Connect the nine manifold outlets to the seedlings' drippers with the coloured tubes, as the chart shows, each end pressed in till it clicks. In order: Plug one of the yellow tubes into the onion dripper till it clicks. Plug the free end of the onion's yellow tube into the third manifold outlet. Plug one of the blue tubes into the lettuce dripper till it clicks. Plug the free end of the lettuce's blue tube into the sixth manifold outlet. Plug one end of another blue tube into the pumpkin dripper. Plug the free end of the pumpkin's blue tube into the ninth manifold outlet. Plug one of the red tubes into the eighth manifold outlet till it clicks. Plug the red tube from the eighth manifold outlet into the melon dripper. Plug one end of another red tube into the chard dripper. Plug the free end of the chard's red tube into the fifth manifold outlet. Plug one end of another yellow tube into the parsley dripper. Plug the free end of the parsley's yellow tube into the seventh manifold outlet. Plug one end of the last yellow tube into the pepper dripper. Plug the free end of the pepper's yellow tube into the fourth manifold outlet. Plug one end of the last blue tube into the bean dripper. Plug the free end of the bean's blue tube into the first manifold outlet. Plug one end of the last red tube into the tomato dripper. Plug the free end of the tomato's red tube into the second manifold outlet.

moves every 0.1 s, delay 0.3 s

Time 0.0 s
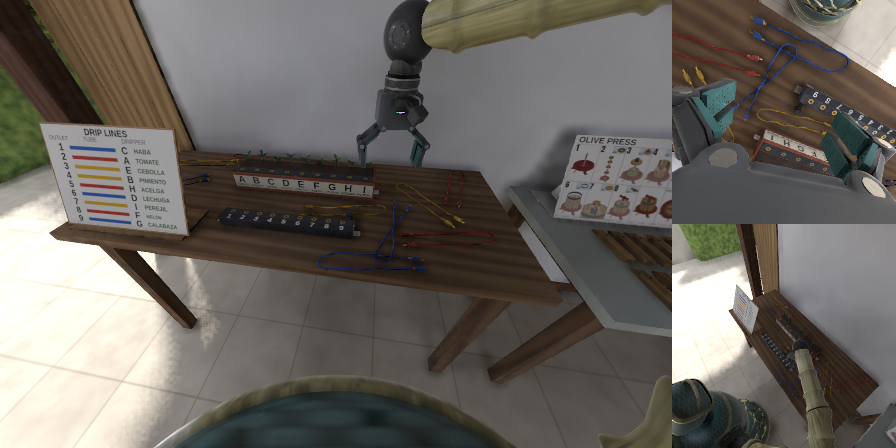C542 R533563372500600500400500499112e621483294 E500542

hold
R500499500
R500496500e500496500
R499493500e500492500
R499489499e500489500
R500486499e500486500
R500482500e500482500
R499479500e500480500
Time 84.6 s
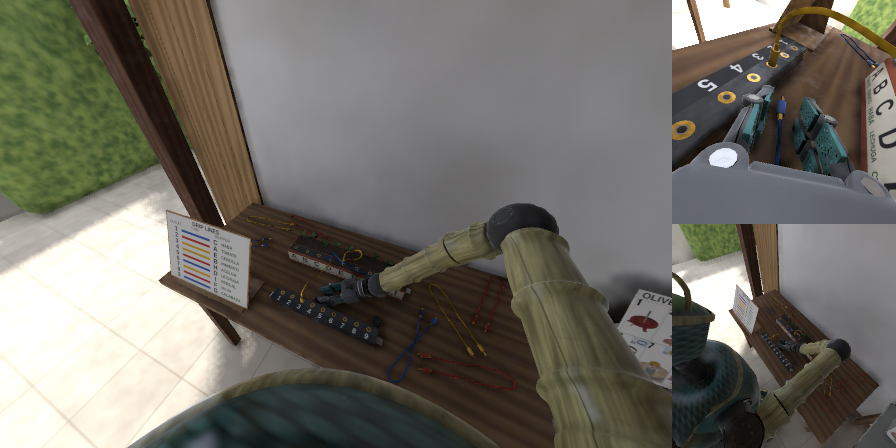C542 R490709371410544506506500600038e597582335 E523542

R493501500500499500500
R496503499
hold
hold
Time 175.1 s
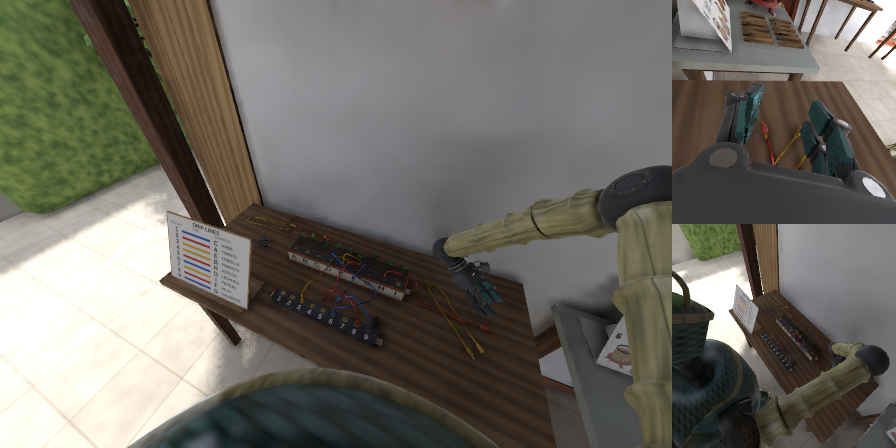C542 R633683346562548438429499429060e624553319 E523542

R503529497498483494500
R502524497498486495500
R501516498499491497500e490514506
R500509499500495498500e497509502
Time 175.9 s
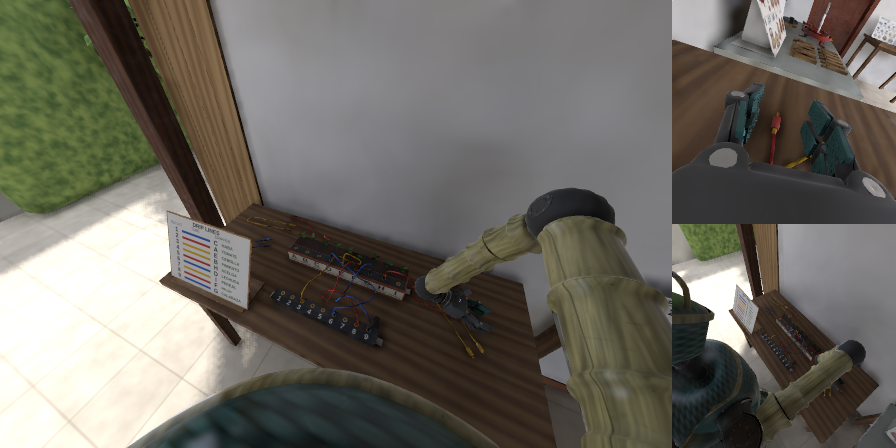C542 R636703344587534465463500407060e609569330 E523542

hold
R507505498500501500470
R512509496500502500500
R510513496
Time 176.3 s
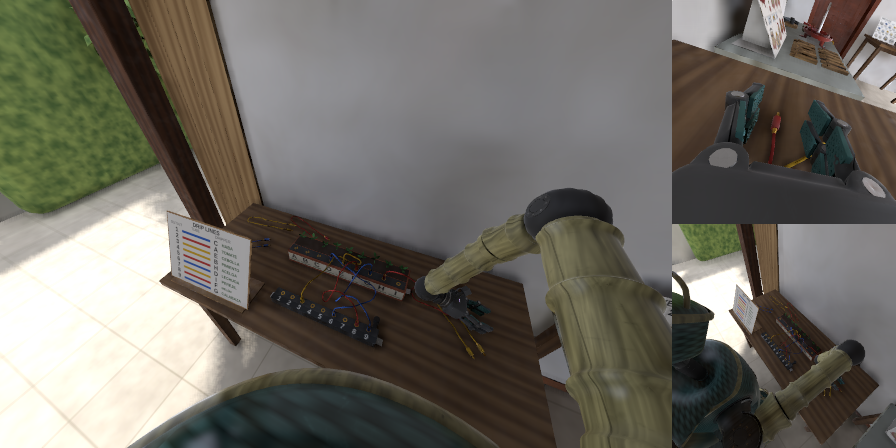C542 R636703344587534465463500407060e608570330 E523542

R505514498
R501512499e503513499
R500508500e503510499
Re501504501
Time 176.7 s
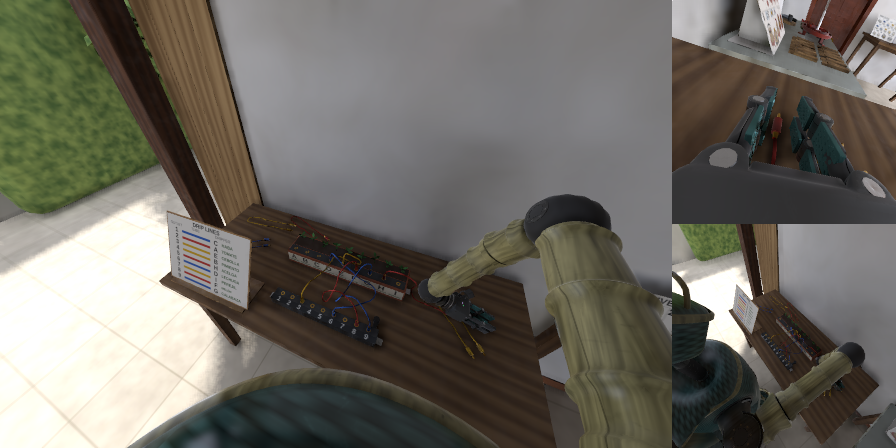C542 R639707342587534464461500408030e610573329 E523542

hold
hold
hold
R501501500500501500490
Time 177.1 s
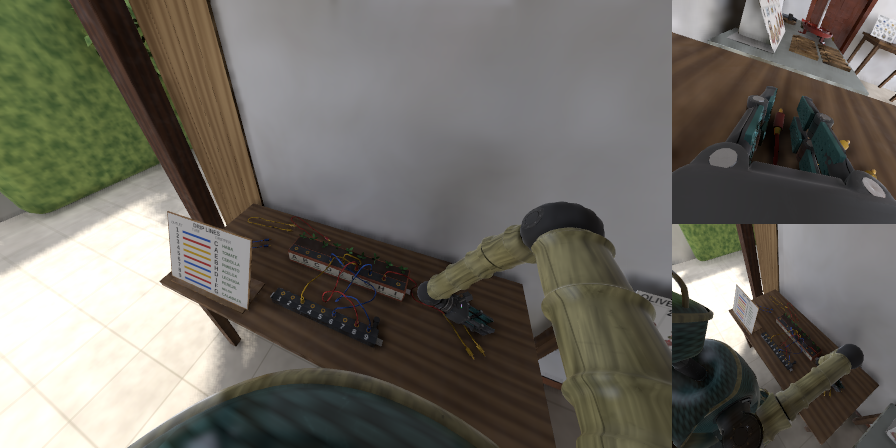C542 R640710343587534464461500408030e610577330 E523542

R501500500500501500490
R501500500500500501490
R500500499501500501479
hold
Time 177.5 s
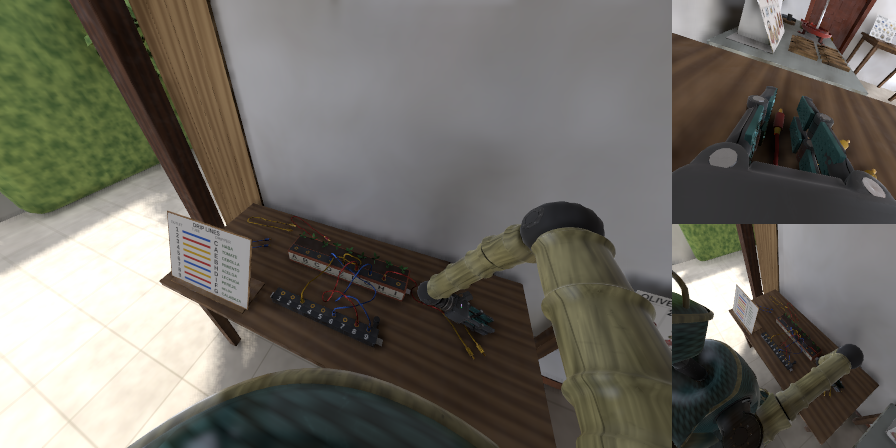C542 R640710343587533463460500408025e610577330 E523542

R500500500500500500500
R500500500
R500497500
R499493500
R498485500501501502500
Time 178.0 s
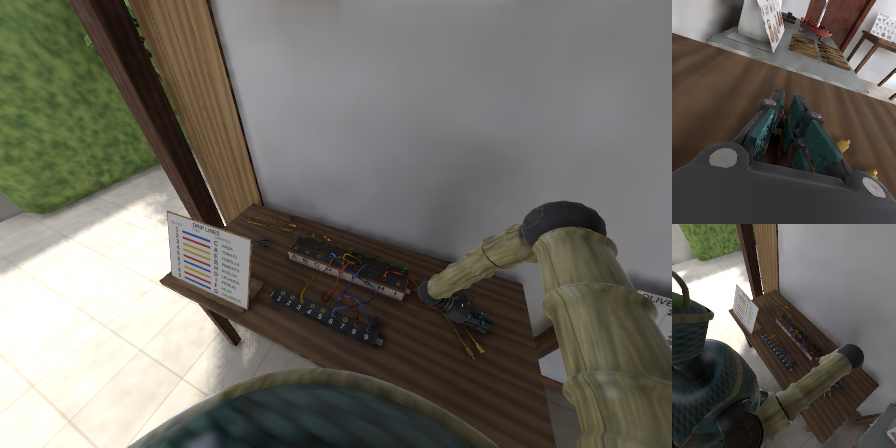C542 R640710342586534463461500408012e611576329 E523542

R495477500502503504500e509474494
R492468501503505506500e515464489
R490462500504507509500e520457484
R486455500506509512500e525449477
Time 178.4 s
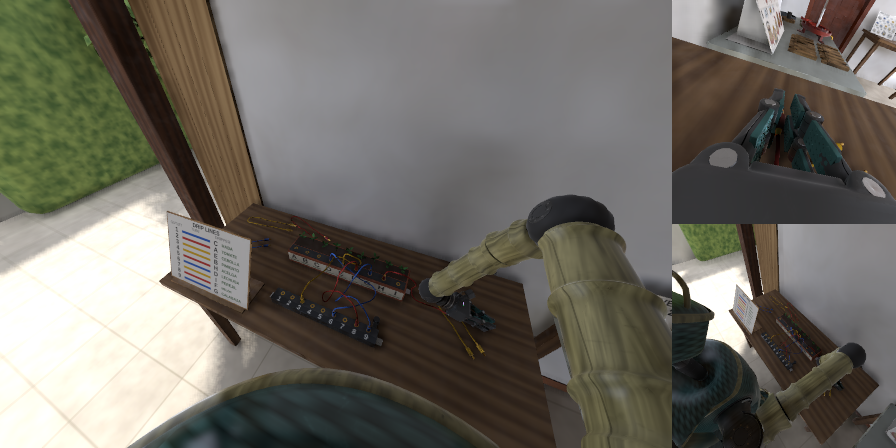C542 R639705342585536463460500408012e611573329 E523542

R483450500508511515500e532446468
R481447500509512516500e534445461
R481446500510512516500e534449457
R480446499511513516500e533454454
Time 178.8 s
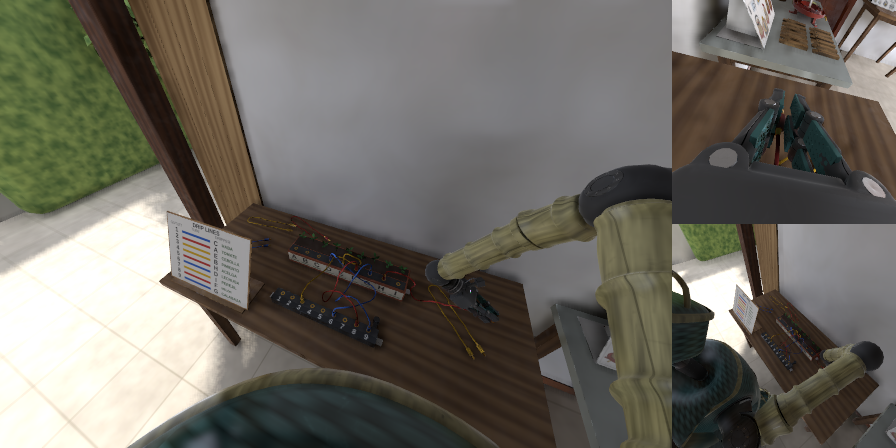C542 R634688342575552458450501413012e619554322 E523542

R479446499512513515500e532458451
R479447499513513514500e530464449
R477448499513513514500e527469449
R471452499513513514500e523474453
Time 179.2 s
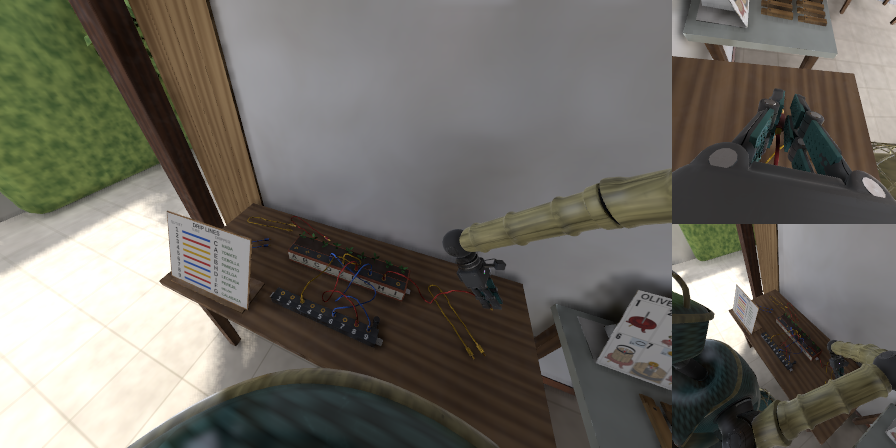C542 R625665342552574457436501423012e633532304 E523542

R463459500514513513500e518479459
R453470501514514512500e512486471
R446481501513514511500e506491483
R443489502513513509500e499492494
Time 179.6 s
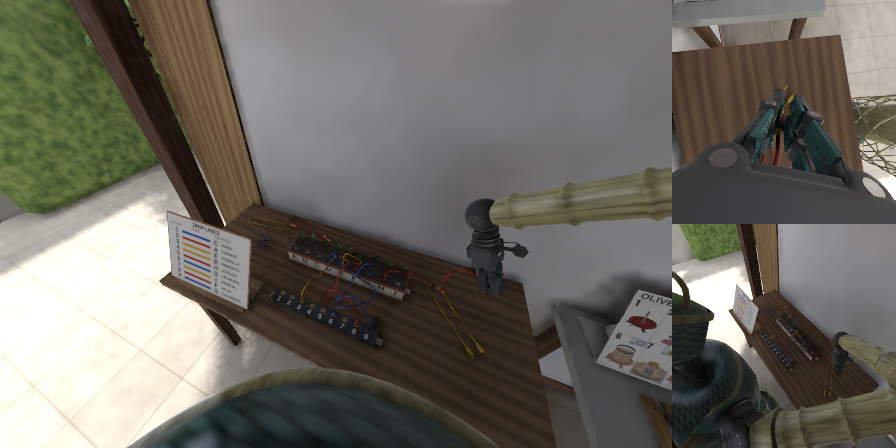C542 R614644342528590467423501437012e644517283 E523542

R442495503512512508500e495492500
R442496503512512507500e490492505
R442496502513512507500e486489507
R441496503513512506500e480486511
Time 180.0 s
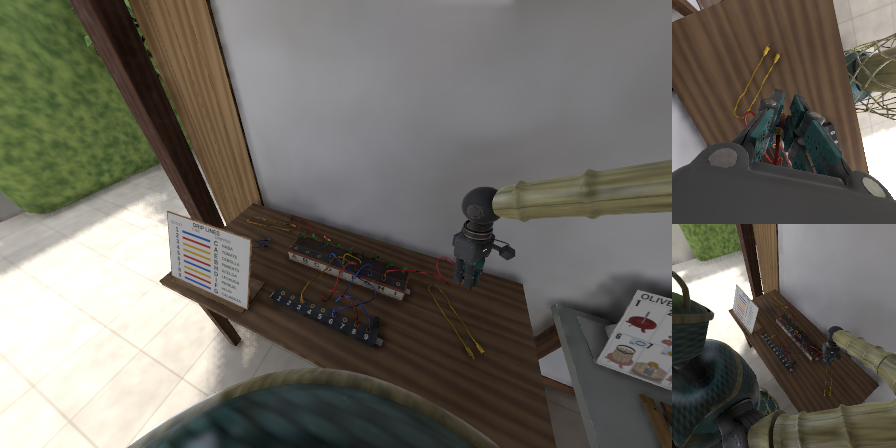C542 R591636342511598482412501453012e646512275 E523542

R441497503512512505500e473484516
R441498503511511504500e465481520
R442499503510511504500e457478522
R442503502509511503500e449478525
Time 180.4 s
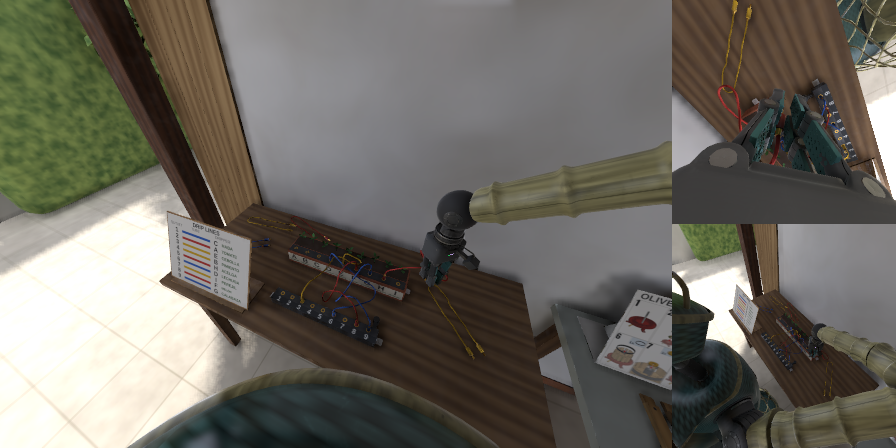C542 R566634344501600500405501469012e639506279 E523542

R444507500509512502500e442480527
R447515499509511502500e437484529
R450522498508511502500e434491532
R453527496507511501500e435500534
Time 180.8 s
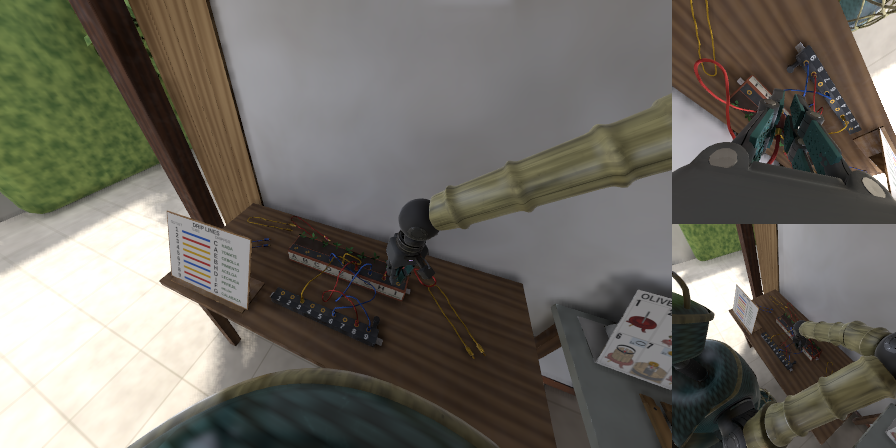C542 R542635345499599514401501486012e620497289 E523542

R455531495506511501500e439511535
R455534495506511501500e444521536
R455535495506511500500e448530537
R455536495505511500500
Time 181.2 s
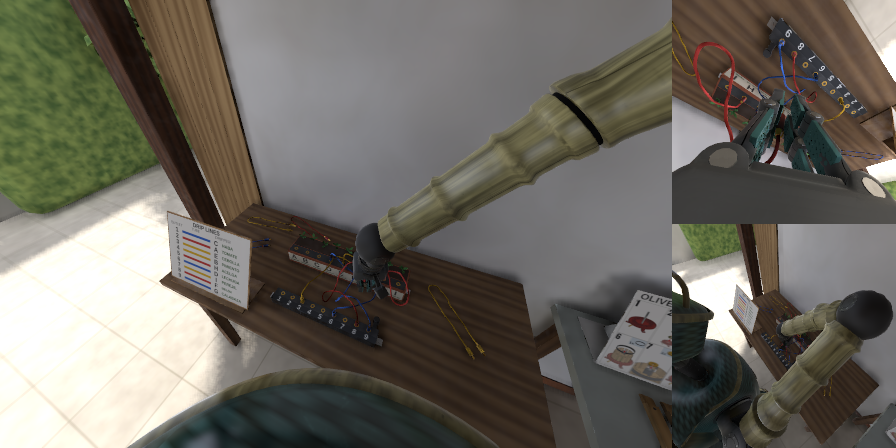C542 R521645344501597525400501503012e592493302 E523542

R454536495505511500500
R456537495504511499500
R459538496504511499500e452543526
R467538499503509500500e477555528
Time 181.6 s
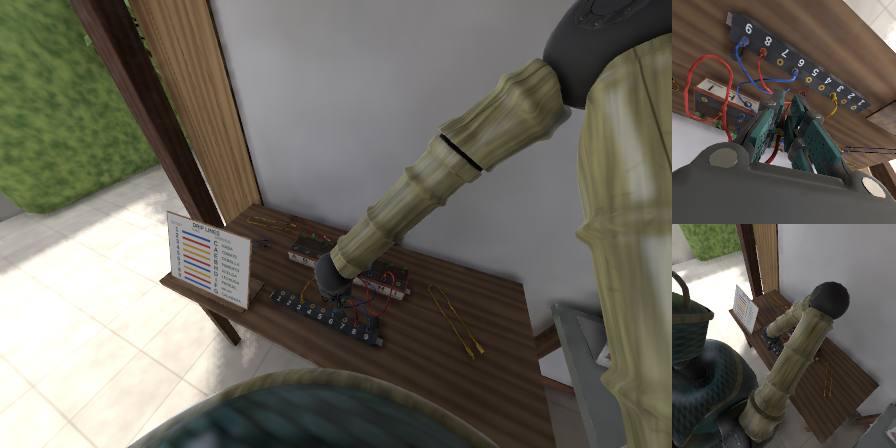C542 R502660341506595532402500519012e569504318 E523542

R476537503502508500500e488554525
R488534509500507501500e502550520
R497529516498505501500e525552518
R504522520497502502500e540548514
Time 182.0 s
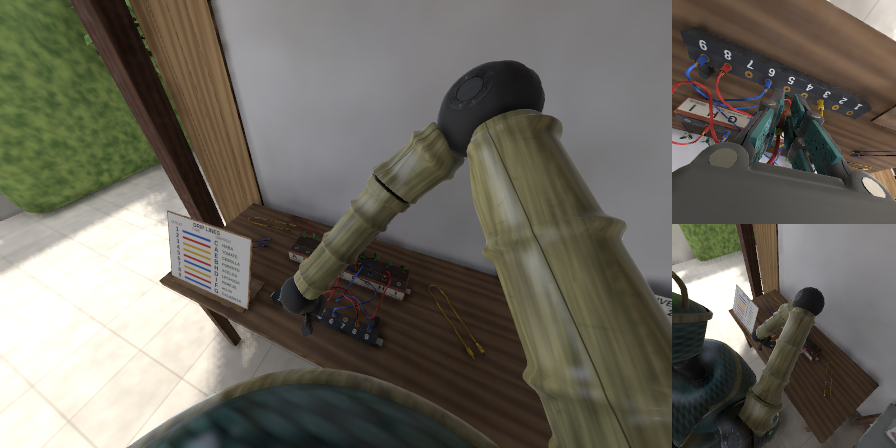C542 R486676341513593535406501534012e552524330 E523542

R510514522497501502500e543539509
R510506519498500502500e537528504
R506502513498500501500e527520502
R502500508e515512501
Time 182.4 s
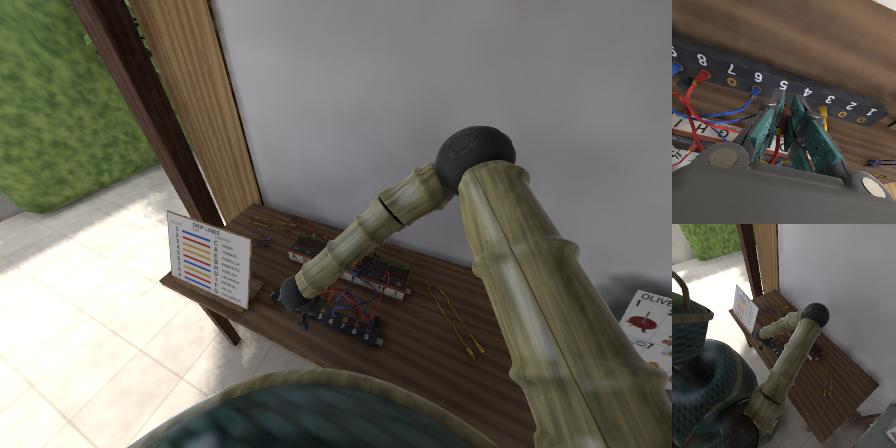C542 R485687348514594531408500540012e559545337 E523542

Re505503500
hold
hold
R501500499
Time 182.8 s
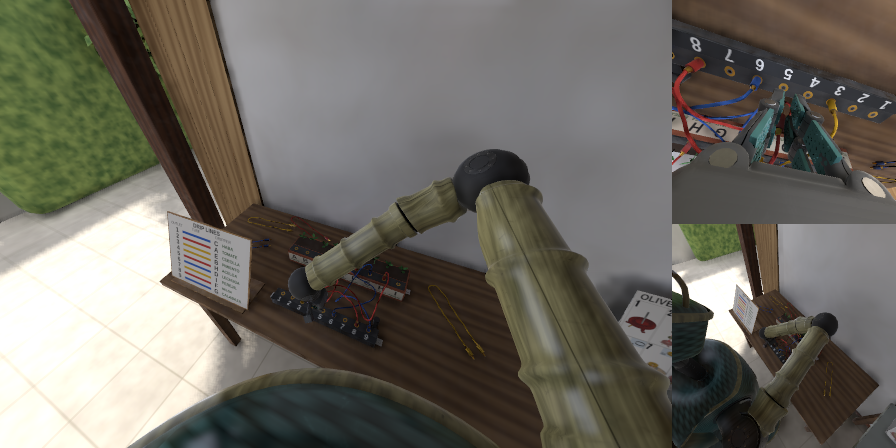C542 R487689353513595528408500540012e571555339 E523542

R501508497
R500516494501500500500
R500521493502500500500
R500521494502500499500e501526504
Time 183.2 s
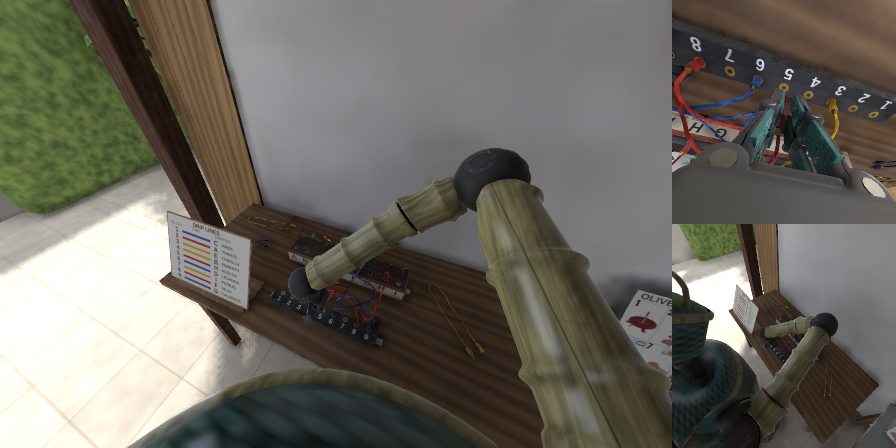C542 R488689353513595529408500540012e571555339 E523542

R500518497e509530503
R501514499e509526501
R501509500
R500504500
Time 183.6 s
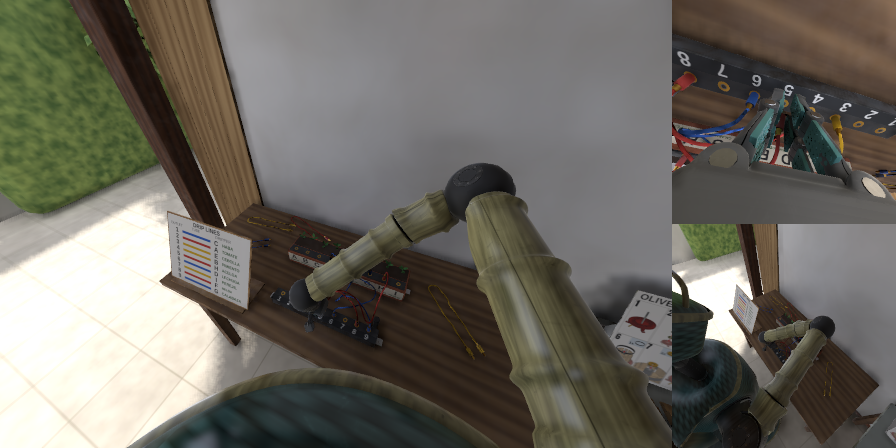C542 R488698350514594530408500540012e570563340 E523542

R499503500
hold
hold
R500503501
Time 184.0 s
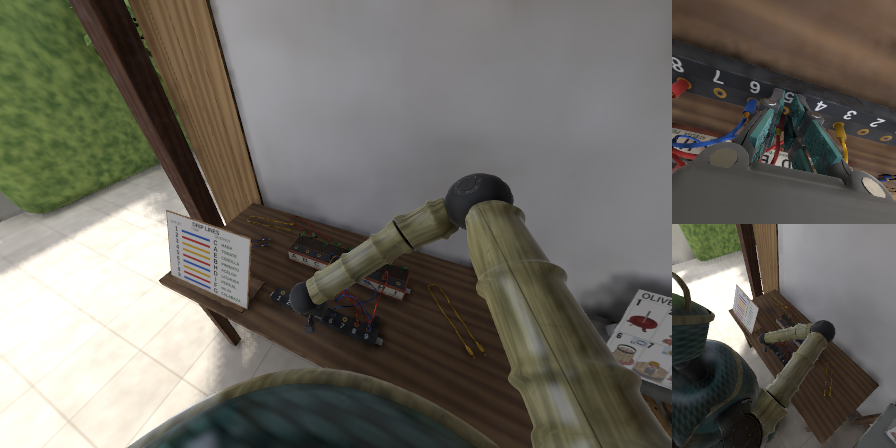C542 R488700350514594531408500540012e572568341 E523542

hold
R499503501
R498503500
R499503499
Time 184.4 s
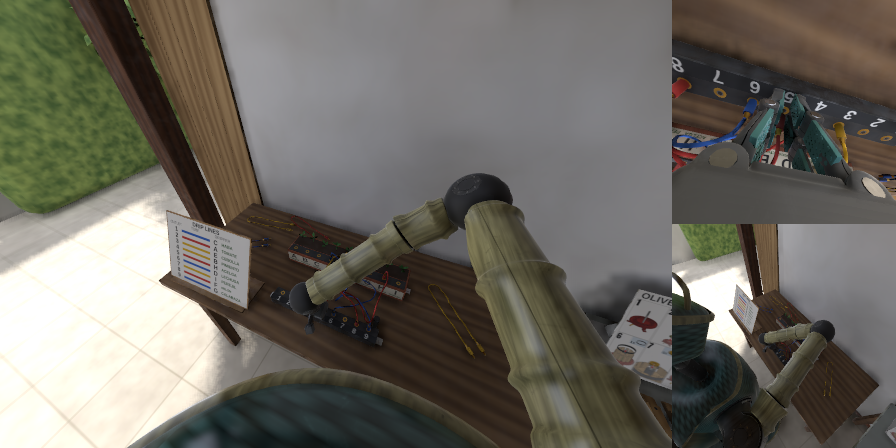C542 R488700350514594531408501540012e571568341 E523542

R501503499
hold
R500503500
hold
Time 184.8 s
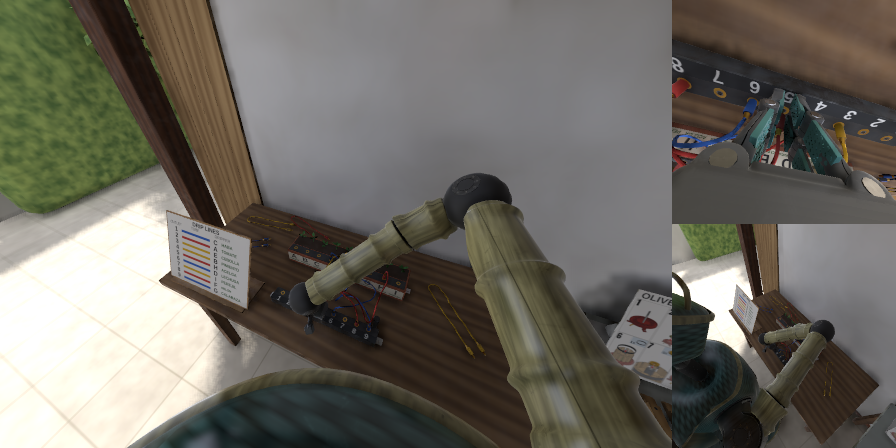C542 R488700350514594531408500540012e571568341 E523542

hold
R499500500
R499498500
hold
R499500500
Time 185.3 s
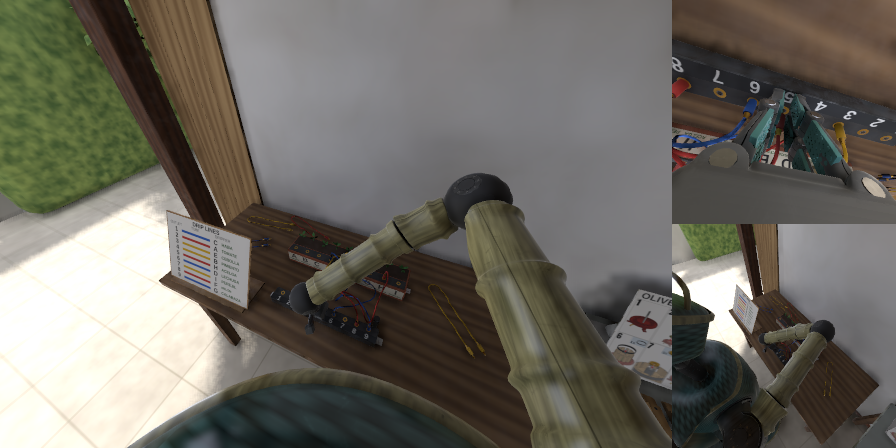C542 R488700350514594531408500540012e571568341 E523542

R499503500
R499504500
R500503500
hold
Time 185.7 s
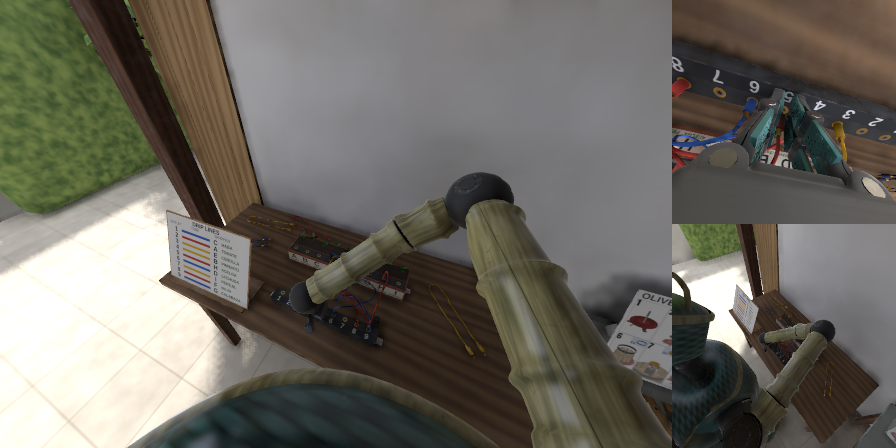C542 R488700350513594530408500540012e571568340 E523542

hold
R500502500499500501500
R500503500498500501500
R500504499495500502500
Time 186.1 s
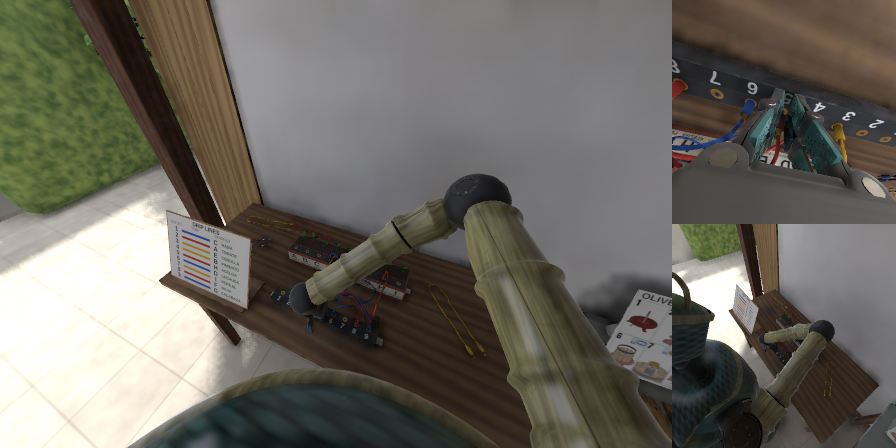C542 R487701350513594531408500540012e571568341 E523542

R500505500492500503500
R500506499492500504500
R500508499493500504500
R500510499495500502500
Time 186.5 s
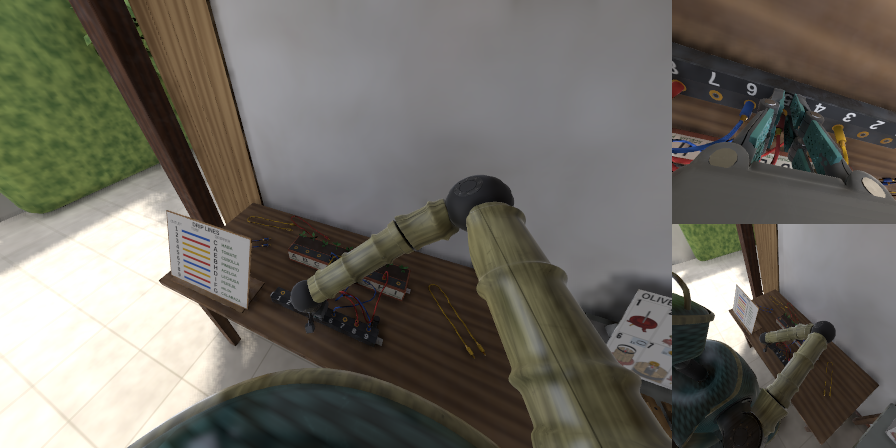C542 R487701350512596527408500540012e572569340 E523542

R500510499496500501500
hold
hold
R500503500e503504500
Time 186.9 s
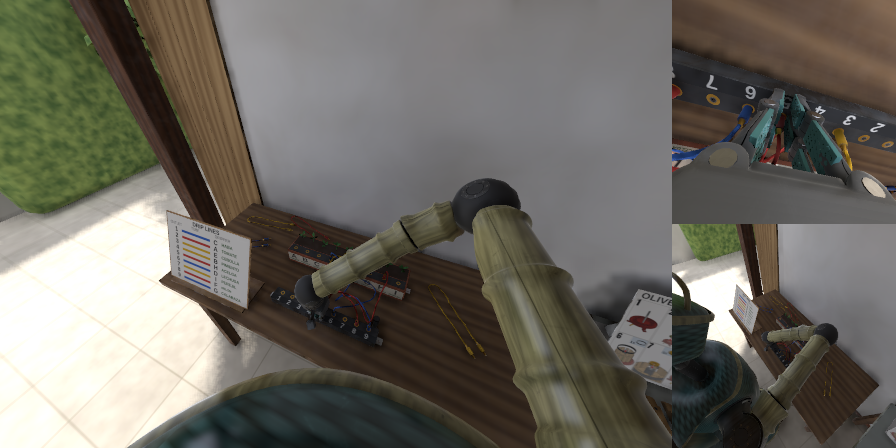C542 R487702351509598520408500540012e576571340 E523542

R500499500e506503499
R500498499
R500498499500500500500
hold
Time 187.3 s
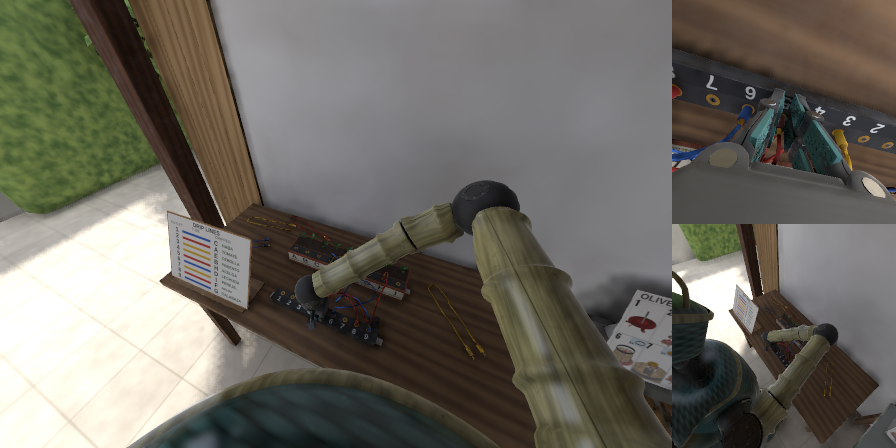C542 R487704350508598519408500540012e576572340 E523542

hold
R500498499500500500512
hold
hold
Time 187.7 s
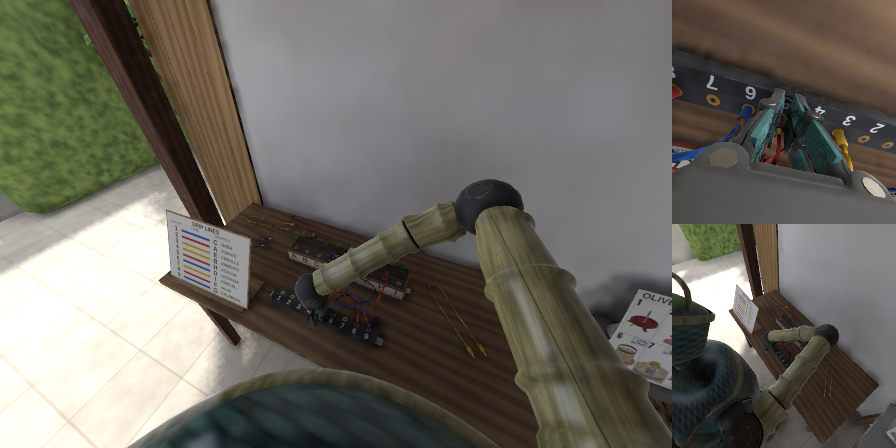C542 R487702350508598518408500540012e577571340 E523542

hold
hold
R499497499
R499492498
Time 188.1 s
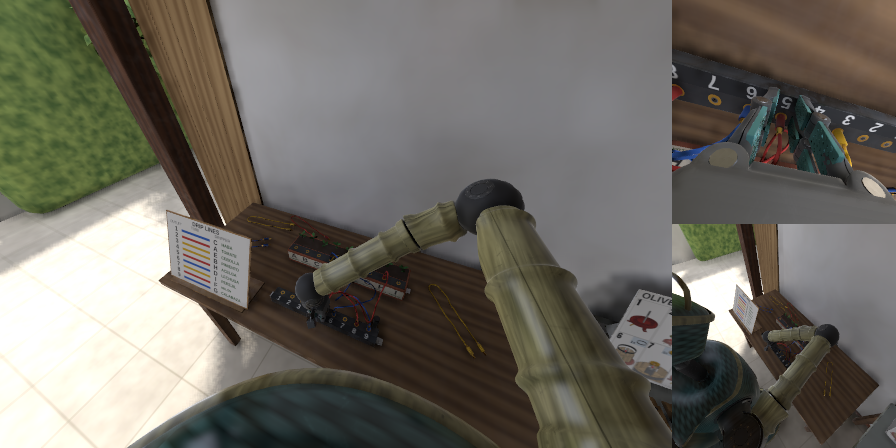C542 R487702350508598518408500540024e578571340 E523542

R498482496
R497473494
R496467492e503478497
R497464491e505477496
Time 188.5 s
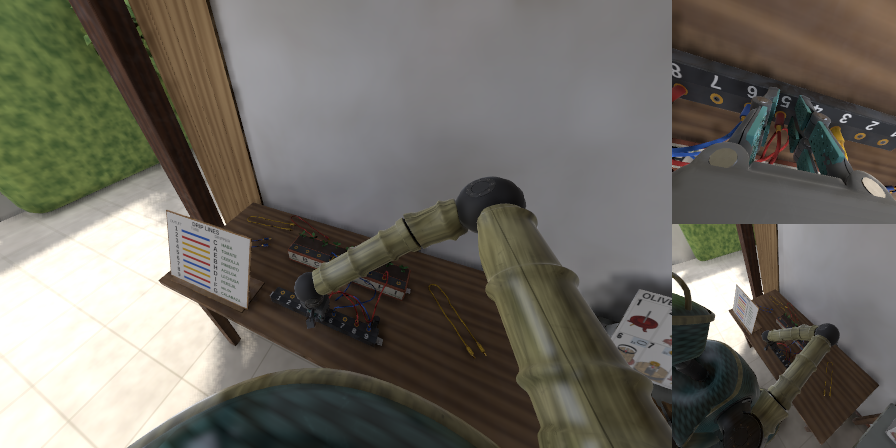C542 R487699349508598518408500540024e578569340 E523542

R498462490e506475495
R503462490500499500536e509473493
R517469489499497500500e522477490
R533480489498495500500e537479486
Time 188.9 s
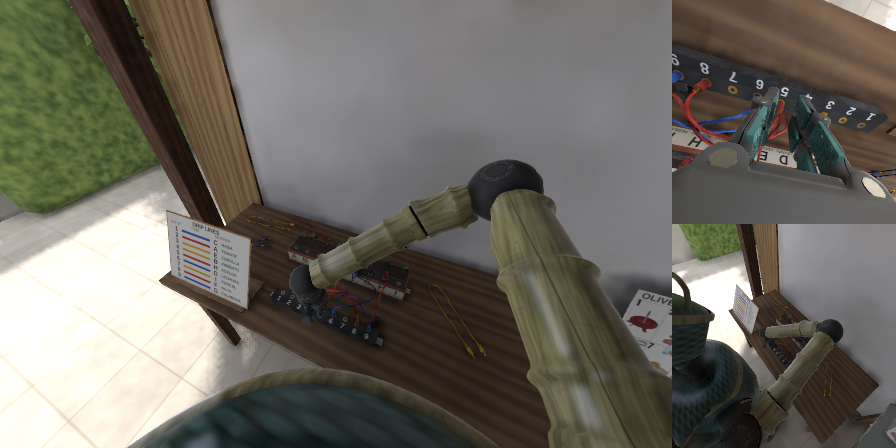C542 R486685346508598519408500540024e579560338 E523542

R549492490497494501500e549486482
R558501491496493501500e558491478
R561503492495492501500e560493474
R561503491495492501500e557493471
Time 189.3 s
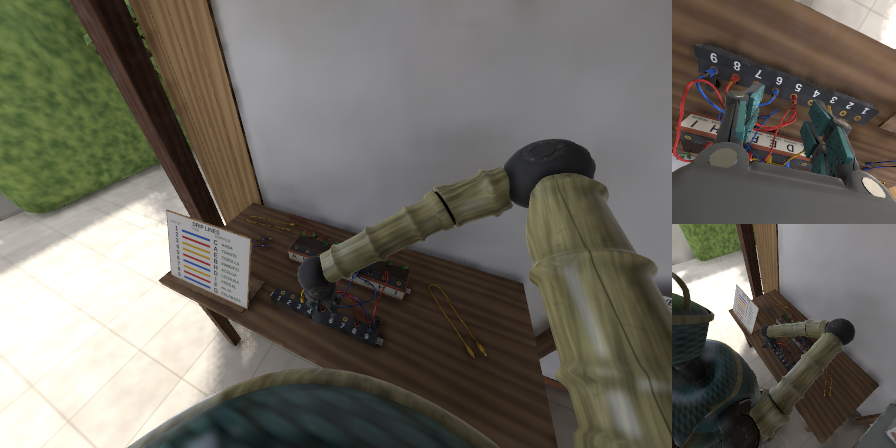C542 R496673341506598518406500535060e589549334 E523542

R561501491493492501500e556492467
R561500492491492501500e554493464
R561499493490492501500e551494462
R561498493489492501500e547496461
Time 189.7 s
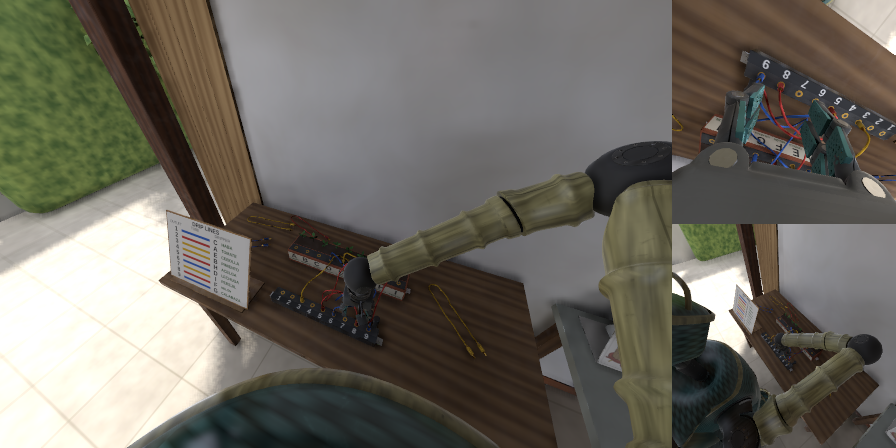C542 R522674337502599511403500523060e614546323 E523542

R561498493488493501500e543499461
R561498493487493500500e540501462
R562498494485492500500e535505465
R562498495483492500500e527507471
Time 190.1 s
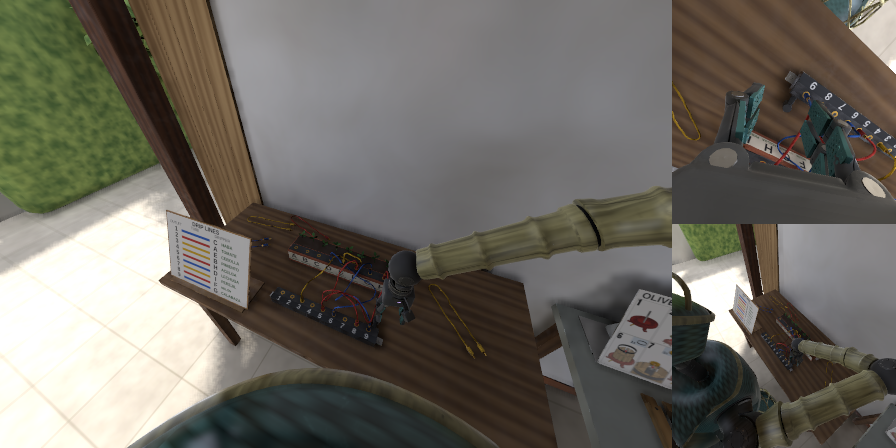C542 R548673334499600496401499511060e637543306 E523542

R562498495480492499500e520509479
R561499495479492498500e512510488
R561503496477491497500e504510499
R560508497475491497500e497515510
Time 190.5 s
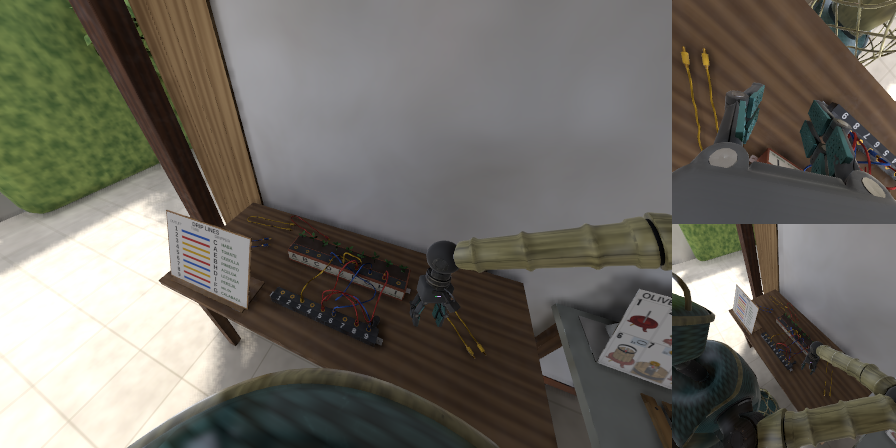C542 R575672331499596474400499500060e653545290 E523542

R555517498474492496500e489524523
R549527499474492495500e482530532
R542530500475492494500e477534536
R536529500477492494500e476538535
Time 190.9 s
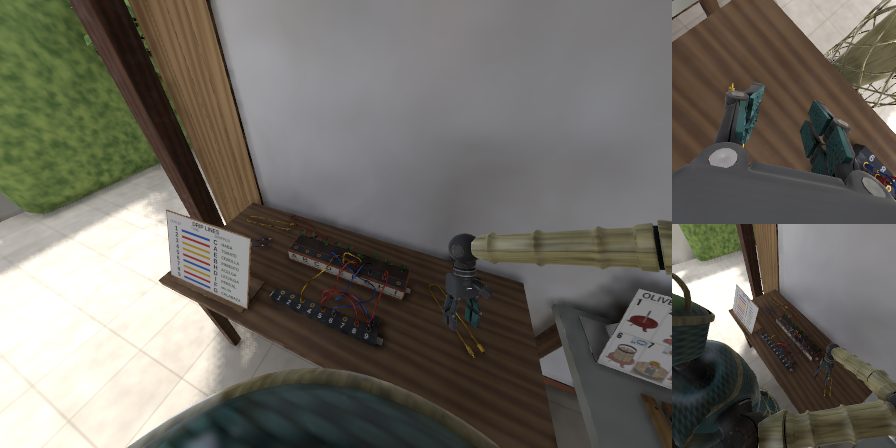C542 R602674329506582443401499488060e657550288 E523542

R531527500480493494500
R526527500482494494500e469530534
R518529501485495495500e465527534
R510529502488496495500e465526531
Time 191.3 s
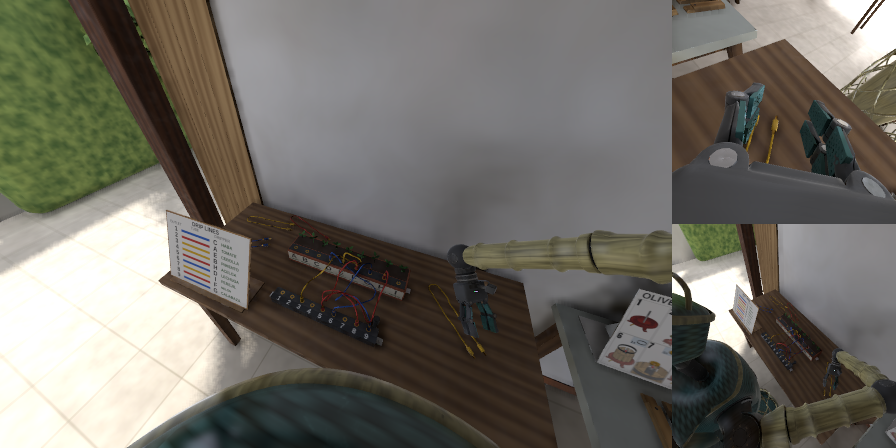C542 R620687328518556419403499477060e649565300 E523542

R504524502492497496500e467520527
R501517502496498498500
R499509501498499499500
hold
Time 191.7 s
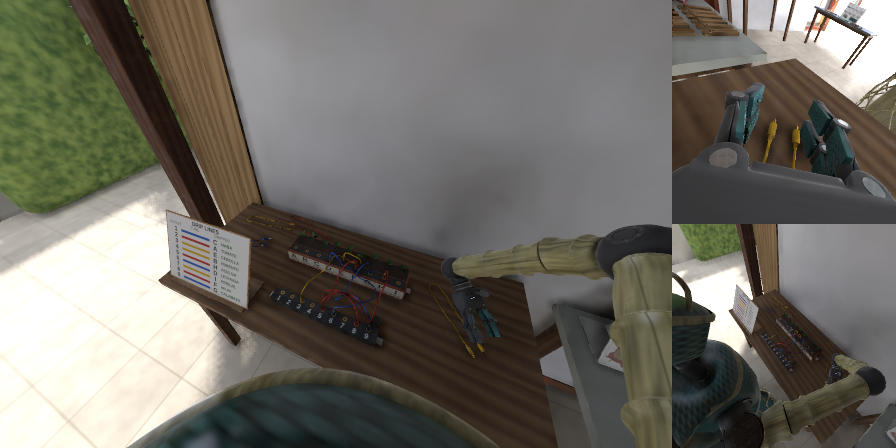C542 R627699328525537410404499473060e636578313 E523542

hold
hold
hold
hold
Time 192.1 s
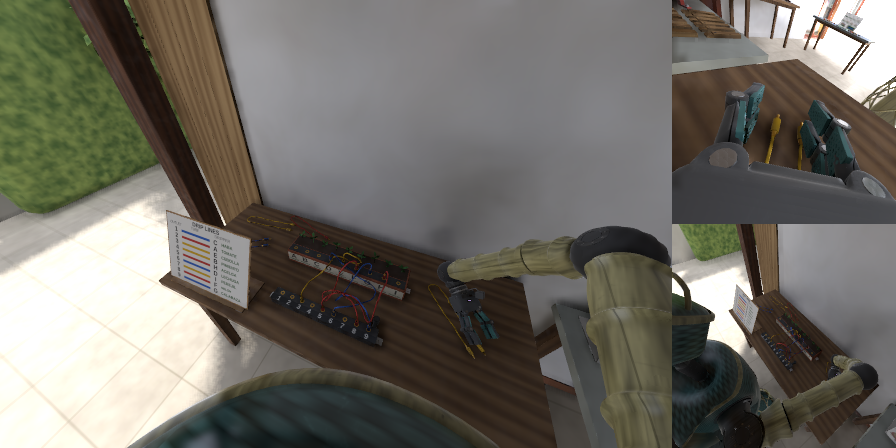C542 R627702329526534410404499472060e630582317 E523542

hold
R499500500
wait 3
R502504495500503500470
R504509491500506500500
R504513492500505500500
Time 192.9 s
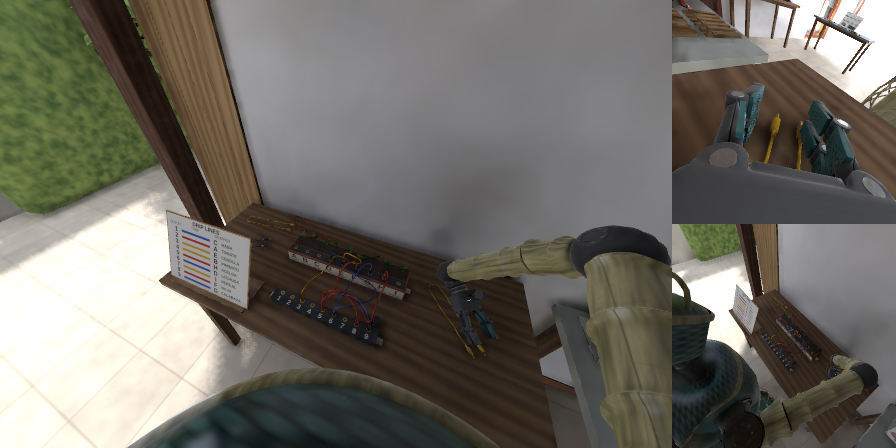C542 R627702329527534410404500471060e631582317 E523542

R502514496
R500512499
R499508500
hold
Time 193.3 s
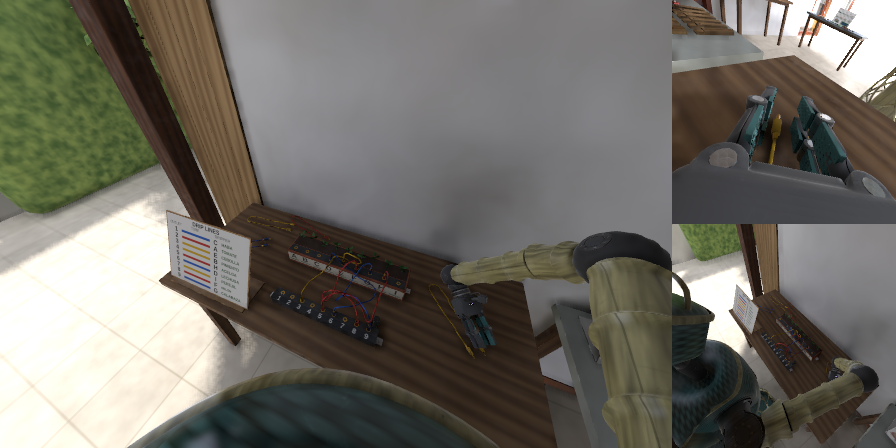C542 R629706326521534408403500477030e632585316 E523542

hold
R500501499
R500500499501498500490
R500500499501498500490
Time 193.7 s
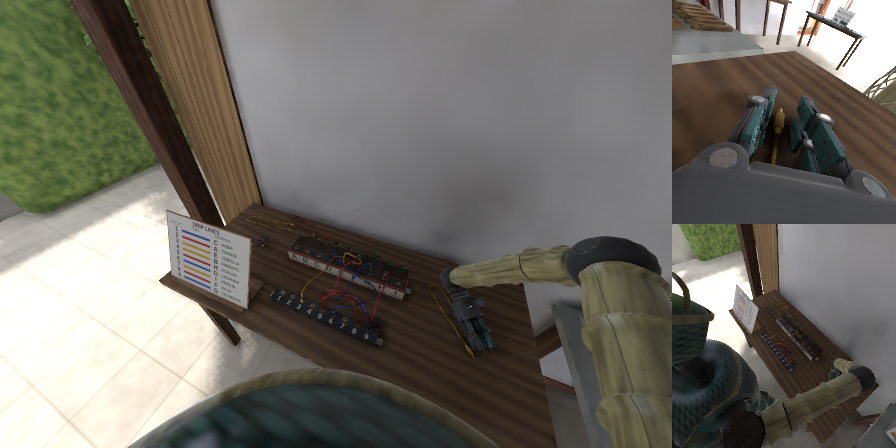C542 R629709326521534408403500477030e632588317 E523542

R500500499500499500490
R500500499500500500480
hold
hold
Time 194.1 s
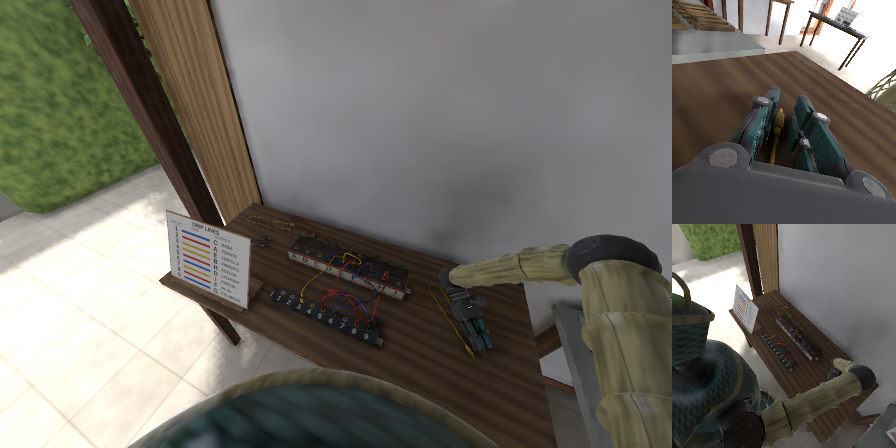C542 R629709326523534409403500476020e631587317 E523542

hold
R500497500
R500493500
R498486501502498501500e505488498
R495481502503496501500e506478496
